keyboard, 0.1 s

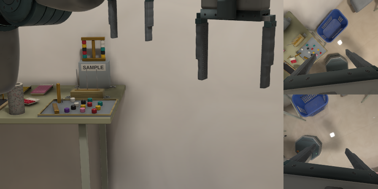R 182 208 947, 0 100 0, 80 0 -60, 128. L -38 184 1486, 0 100 0, 79 0 -61, 128. Camera 1244, -1 25 97, 100 2 0

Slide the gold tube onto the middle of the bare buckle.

L> a14 f8 w8 e4 x22
